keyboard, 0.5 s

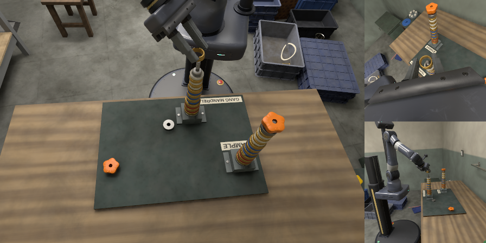R 50 372 383, 65 65 -39, -51 -1 -86, 35. Base. Camera 674, 4 88 47, 100 -4 0

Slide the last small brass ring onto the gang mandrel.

> d2 f12 s2 x11
